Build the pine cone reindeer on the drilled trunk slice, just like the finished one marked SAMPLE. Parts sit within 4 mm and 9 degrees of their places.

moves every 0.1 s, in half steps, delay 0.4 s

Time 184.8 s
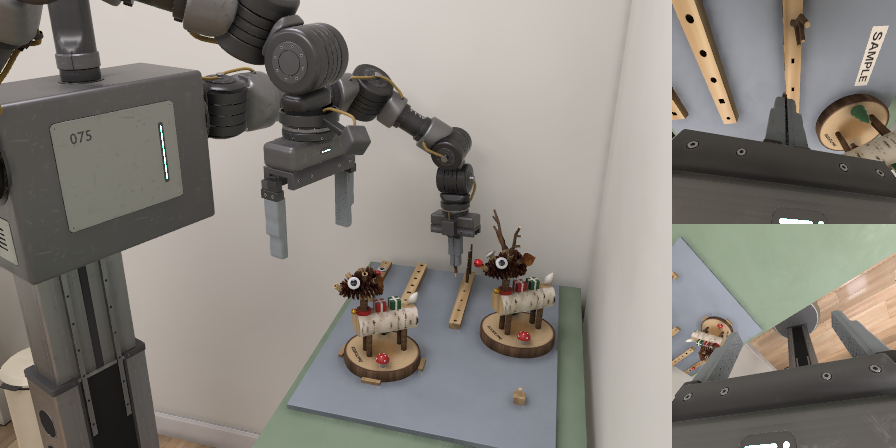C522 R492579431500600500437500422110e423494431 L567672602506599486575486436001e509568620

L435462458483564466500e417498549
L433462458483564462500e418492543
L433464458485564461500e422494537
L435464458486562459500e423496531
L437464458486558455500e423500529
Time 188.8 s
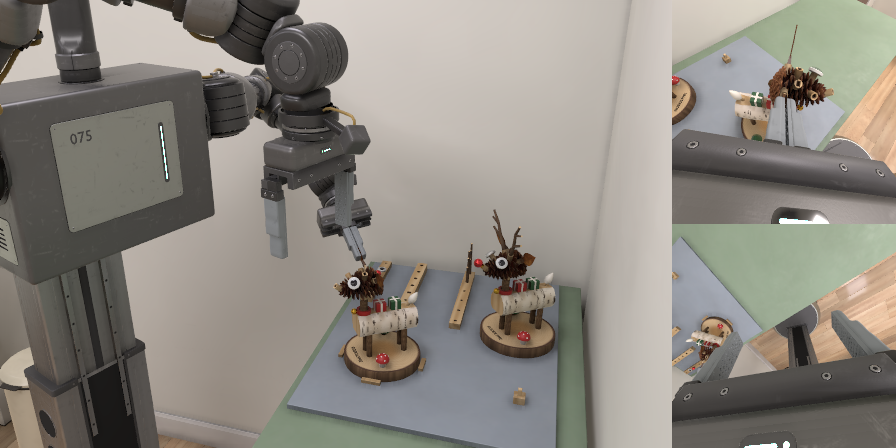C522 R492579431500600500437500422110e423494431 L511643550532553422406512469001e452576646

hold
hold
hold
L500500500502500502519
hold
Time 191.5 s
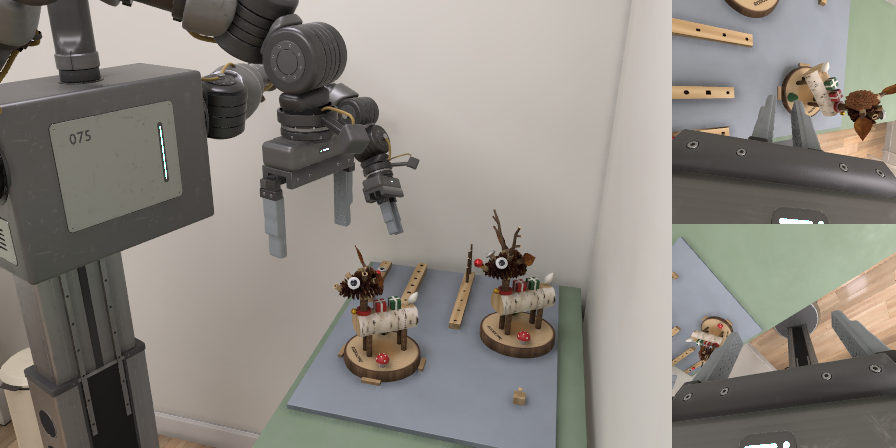C522 R492579431500600500437500422110e423494430 L535646587525585453464463414020e471556643

L570528552520430524500
L570528550520430520500
L570530552520428518500
L568532552523426514500
L568532552523426508500
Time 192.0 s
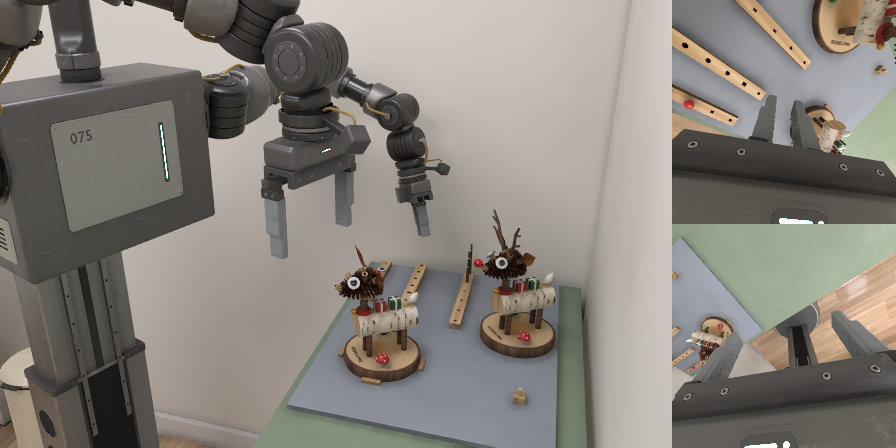C522 R492579431500600500437500422110e423494430 L553653600518596478527474407020e490560635

L568534550524428504500
L568544550524434502500
L562562546520448500500
L551580535516466499500
L526594518508484499500
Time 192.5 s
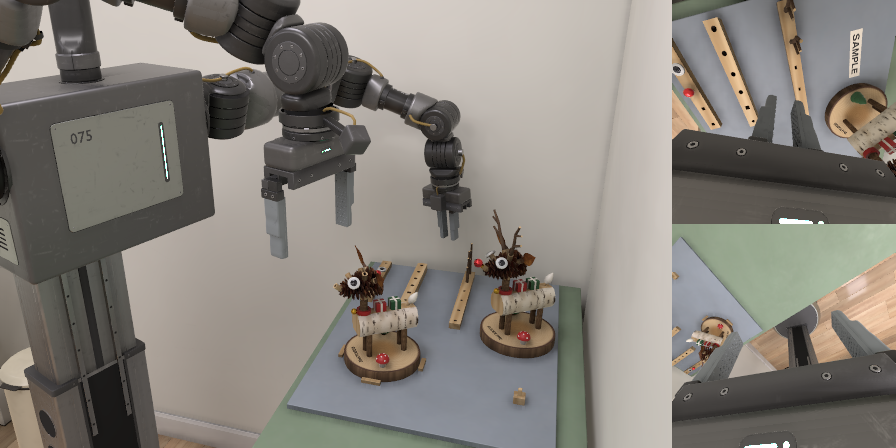C522 R492579431500600500437500422110e423494430 L571661613511599505580494440020e511567619

L509592507
L500578504e508554457
L498556502
L500536502502502498500
L500522500
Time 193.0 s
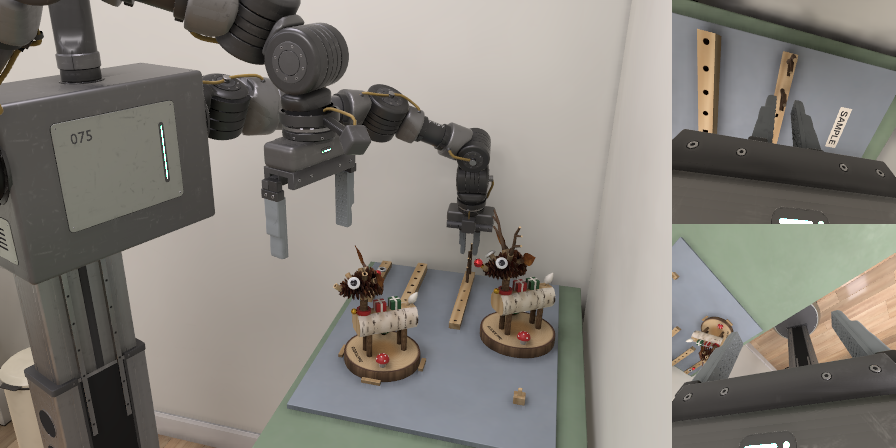C522 R493579431500600500437500422110e423494430 L582679621505598519595501470020e524584597

hold
L500502500
hold
hold
hold
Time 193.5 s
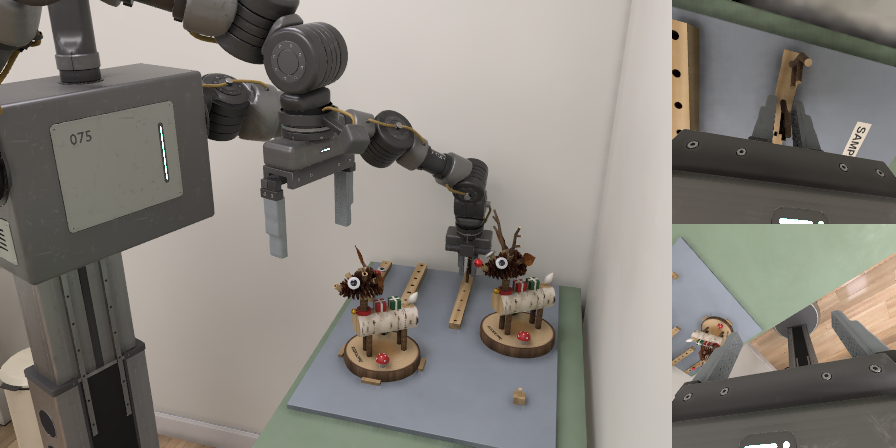C522 R492579431500600500437500422110e423494430 L582691621506598520595500469020e525591591

hold
L500500500500500500495
hold
L500498500500500500495
L500498500500500500495
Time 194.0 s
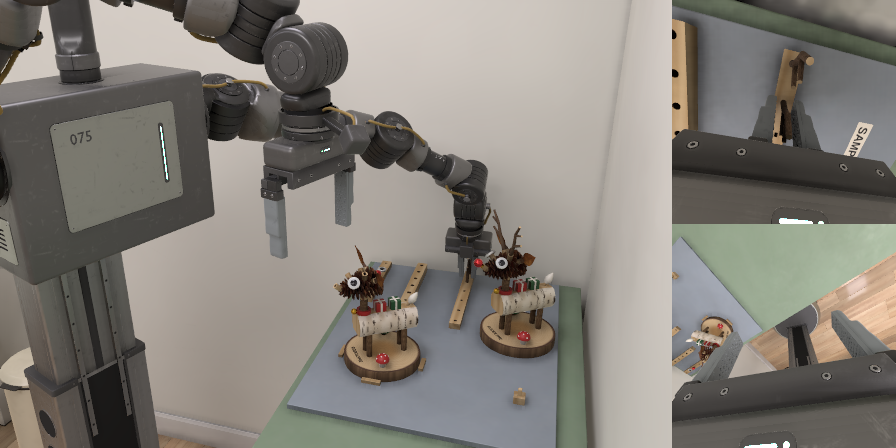C522 R492579431500600500437500422110e423494430 L582691621507598520595500469020e525591591

hold
L498500500500500500497
hold
hold
L500498500
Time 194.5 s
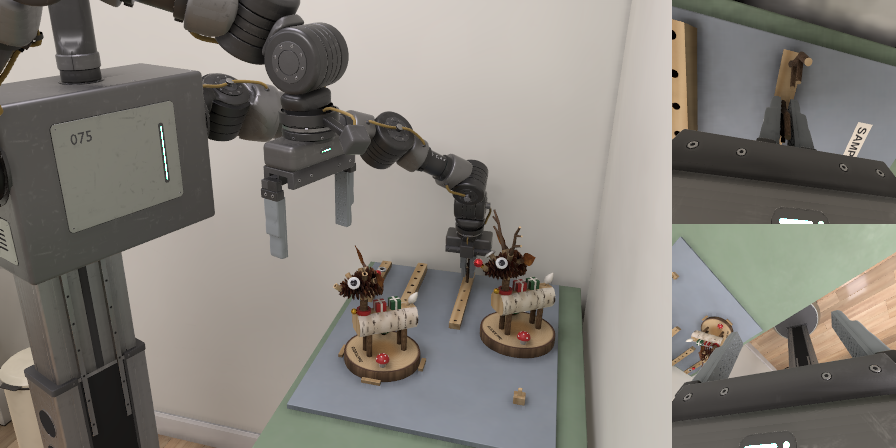C522 R492579431500600500437500422110e423494430 L582691621506598520595500469010e525592591

L500484500500500500497
L498466498
L491444487
L479432470
L461434446
L446442425
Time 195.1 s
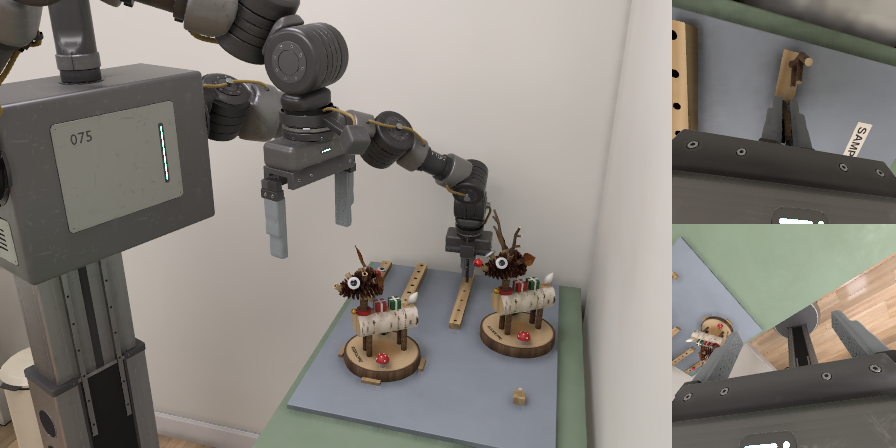C522 R492579431500600500437500422110e423494430 L582689622507598520595500469006e525588594

L438458412
L436470406
L436484404
L437490400
L437492398
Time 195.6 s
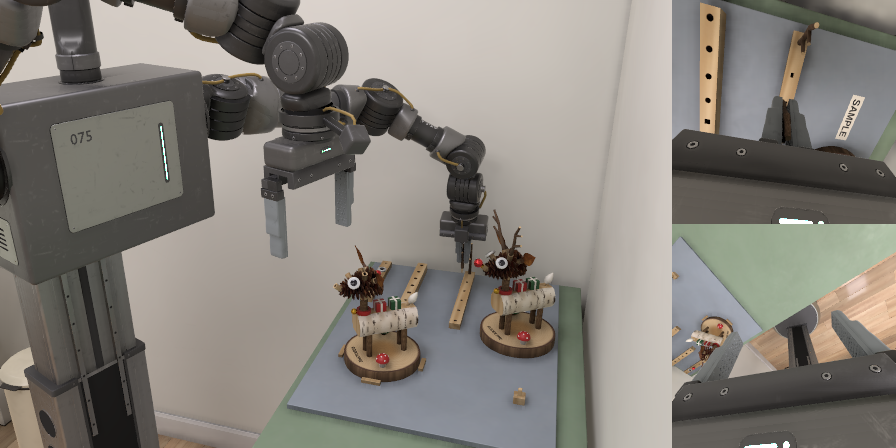C522 R492579431500600500437500422110e423494430 L574674610507598520595499469006e518573610

L441490396e520500474
L449484393
L463476392
L478470390e542494435
L492462389e547478422
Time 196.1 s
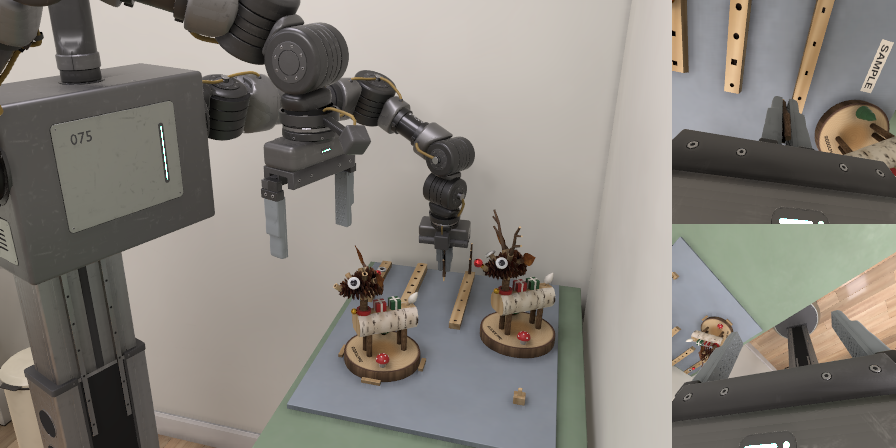C522 R492579431500600500437500422110e423494430 L558670585507598520595499469006e519572609

L500458390e548464412
L502456390e545456406
L496458389e541446399
L488460390e533438397
L473462395e524434394
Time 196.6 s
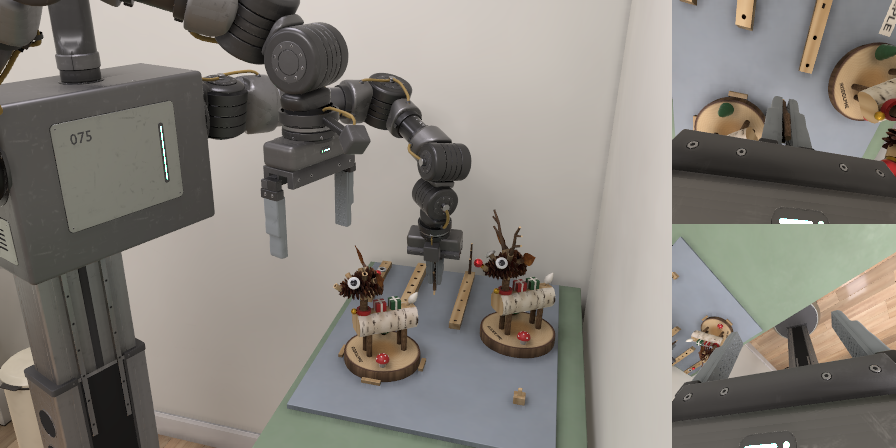C522 R492579431500600500437500422110e424494430 L552662558507598520595499469006e529569593

L461458396e515432395
L448458403e508446406
L440456410e500446408
L431454424e495450421
L424448433502496502500e487442419
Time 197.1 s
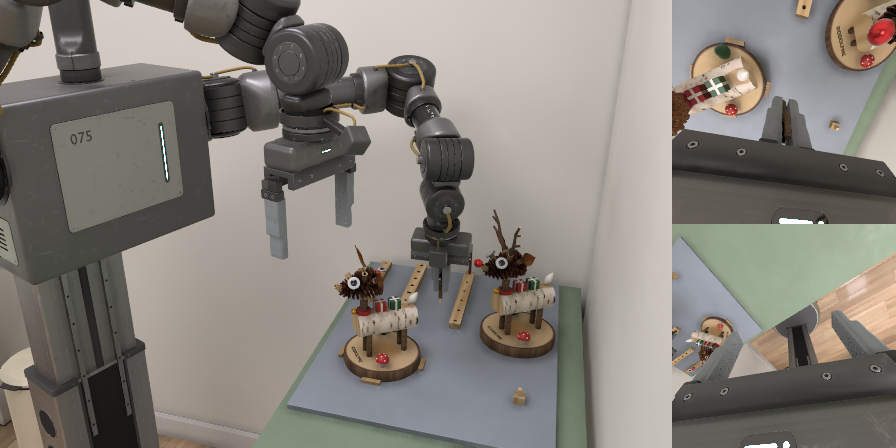C522 R492579431500600500437500422110e423494430 L549652531507598520595500469006e537554566

L412444456510482501500e480436414
L409442480520466500500e470428407
L417448513532452499500e469442415
L432460538539444495500e468454427
L452474560543442492500e479478446
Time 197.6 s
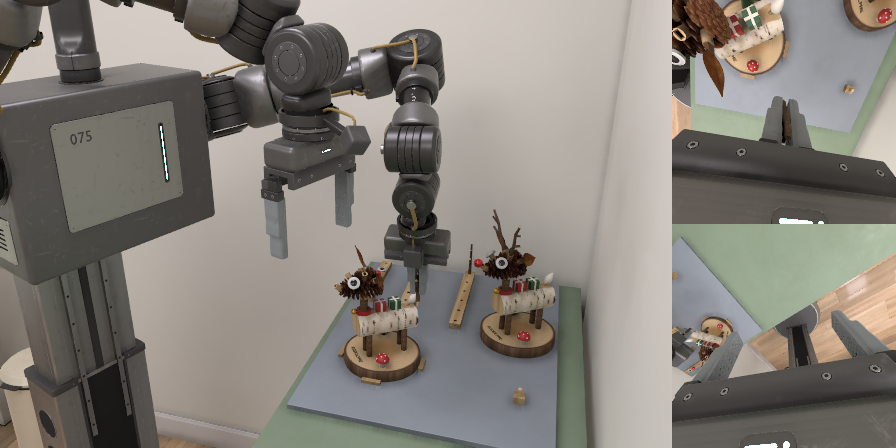C522 R492579431500600500437500422110e423494430 L532640511506598521596500471006e535539544

L470486570543444488500e484492454
L484504569535456489500e493506467
L493520560527470490500e500518478
L496526540514486495500
L496524522506494499500
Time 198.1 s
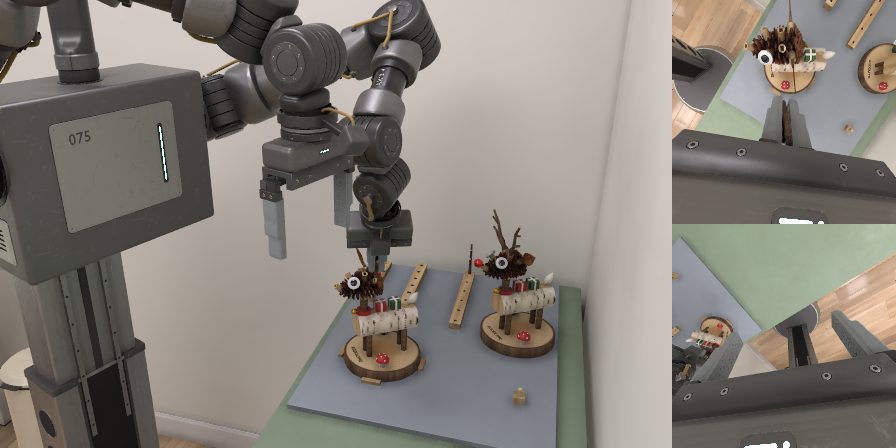C522 R492579431500600500437500422110e423494430 L515630517496587550599497514006e528529528

L497512508
hold
L500500500
hold
hold
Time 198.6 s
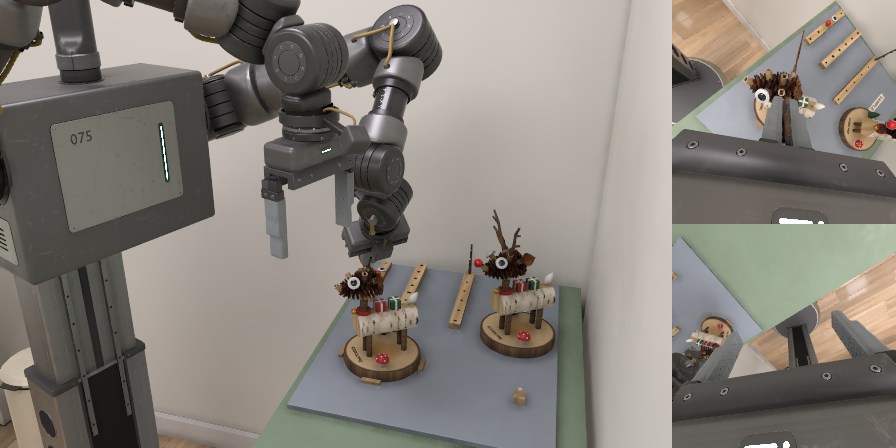C522 R492579431500600500437500422110e423494430 L513634528490578562594488531006e529534525

L498500502
L497500506
L495502508
L495504510
L495504510498500500500
L497506508
L499508506
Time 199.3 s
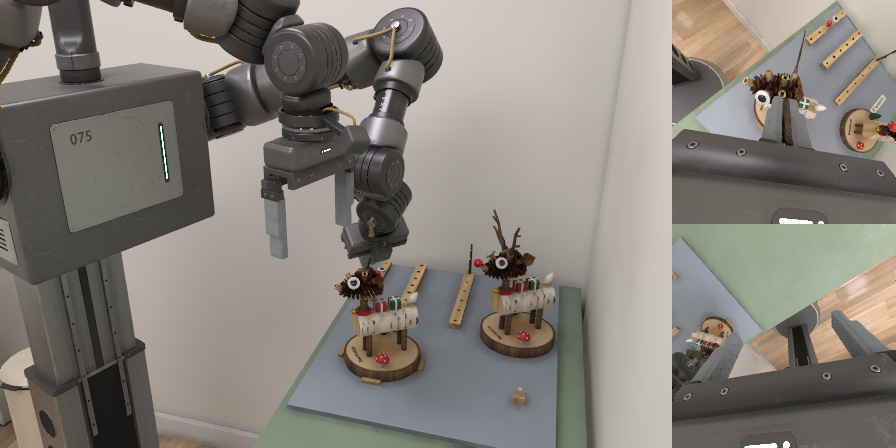C522 R492579431500600500437500422110e423494430 L513635529490578562594488531006e530534526

L499510506
L499510506
L497510506
L497510506
L500510504
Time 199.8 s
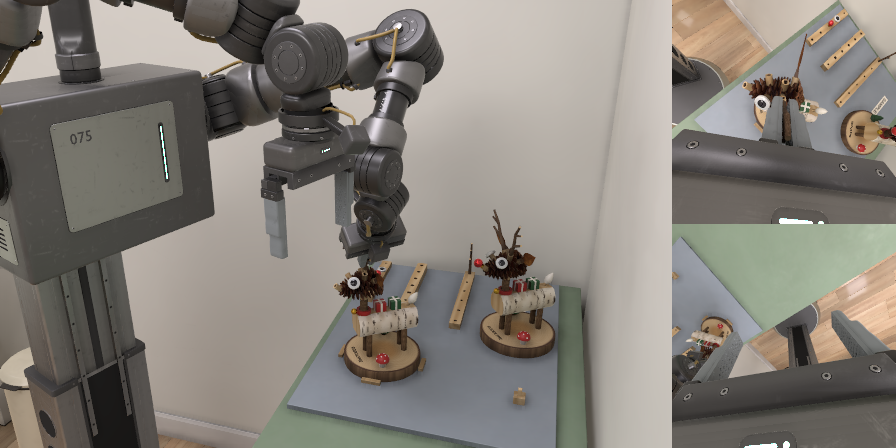C522 R492579431500600500437500422110e423494430 L512636531490579561594488531006e531535528

L500510504
L500508502
hold
hold
hold
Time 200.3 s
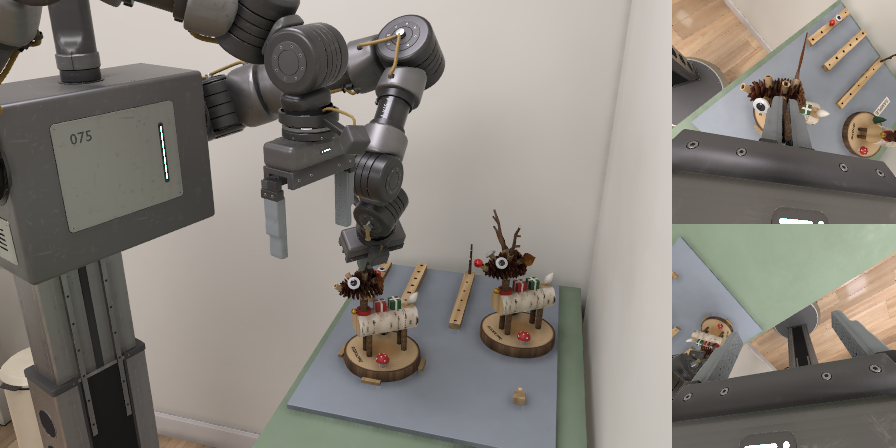C522 R492579431500600500437500422110e423494430 L512639532490579561594488531006e531538528

L500500502500502500514
hold
hold
hold
hold
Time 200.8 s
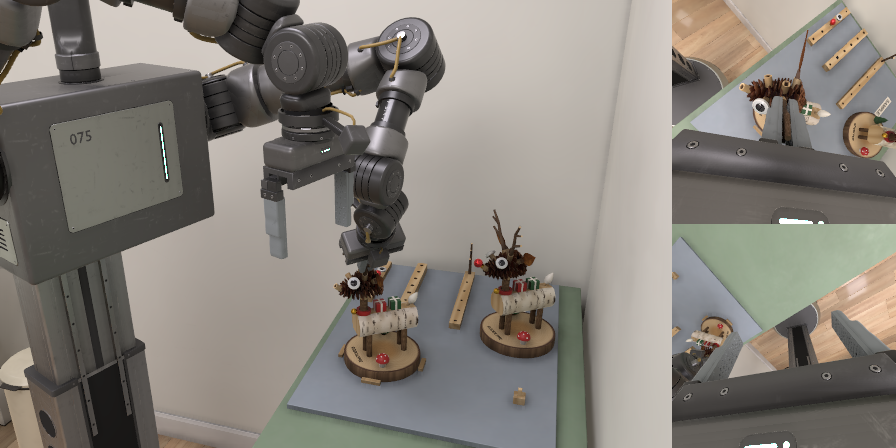C522 R492579431500600500437500422110e423494430 L512640533490579561595488530007e531538528

L499490494
L499474486
L500450474
L501428464e475440488
L502424450496508502500
L504434438490520505500
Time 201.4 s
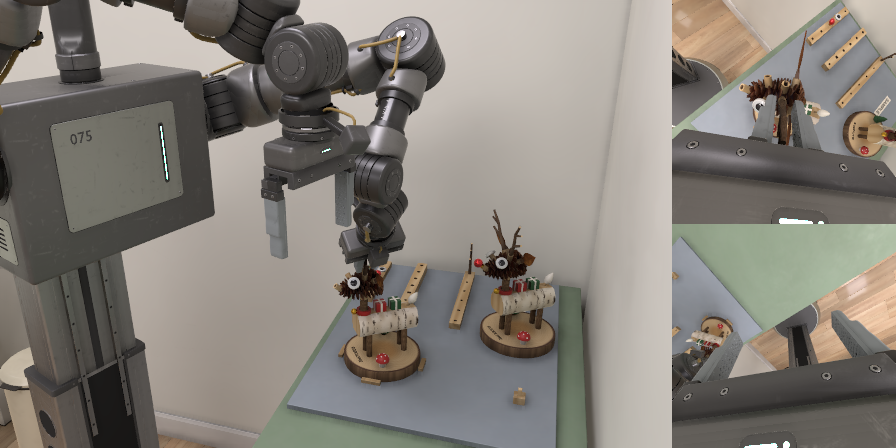C522 R492579431500600500437500422110e423494430 L512637532490579561595488530020e531536527

L502474434483540511500
L500516432477558512500
L500558436477566512500
L499584440479566510500e500544452
L506602450483550507500e506564452
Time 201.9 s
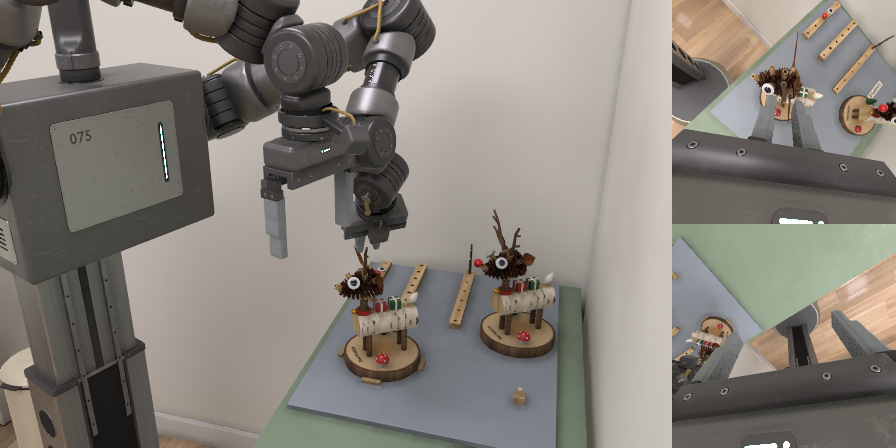C522 R492579431500600500437500422110e424494430 L513623519496582557598493517020e524523524

L518610461490532503500e510582457
L538606475496514502500e518590478
L561602487e526598500
L580590499e527588516
L589582512e529584535
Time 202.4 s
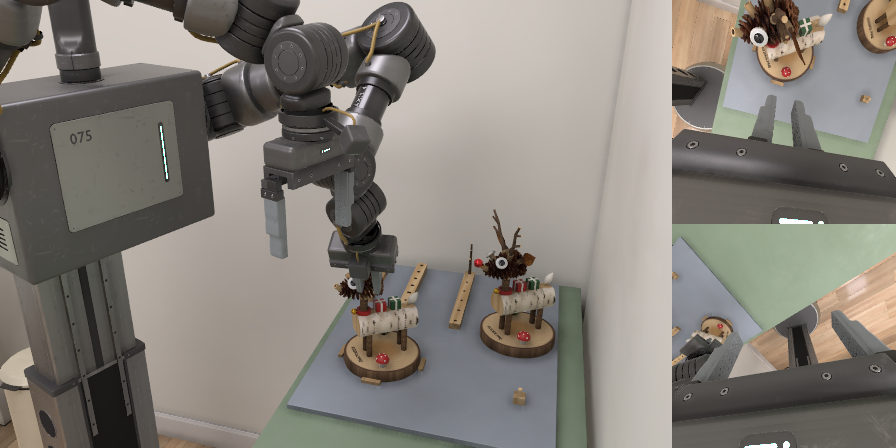C522 R492579431500600500437500422110e423494430 L514643505513590541596500471020e525535512

L590576526e526578543
L589572542e527576555
Re500498500 L583560560e526564569
L575548577e525552583
L572532591e524538594
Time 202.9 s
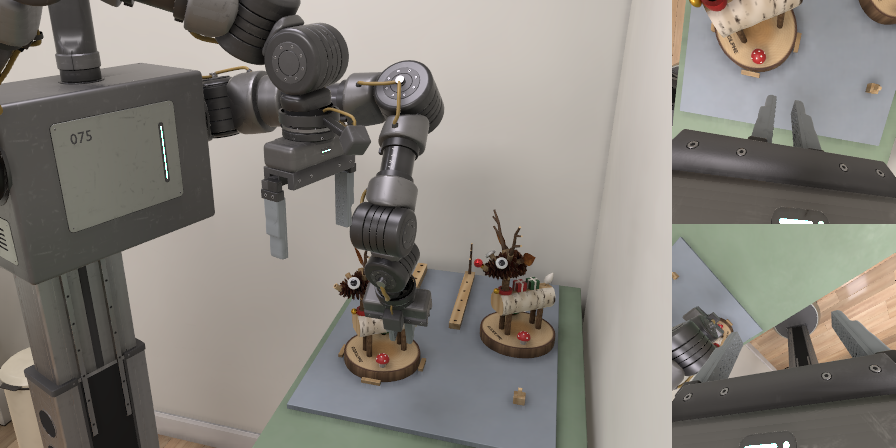C522 R492579431500600500437500422110e423494430 L533666505513591541595501469020e531558516

L567516600e519520600
Re500500504 L557496605e517500604
L545478606e511476603
L523464606
L509450605
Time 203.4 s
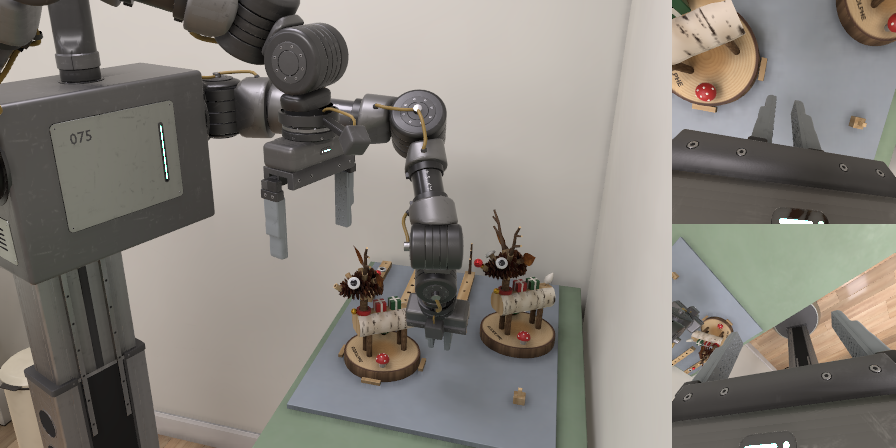C522 R492579431500600500437500422110e424494430 L552677524513591540595501469020e537570537

L491456606
L480466611
L476486614e475496622
L480506615e467514620
L496516616e462524613
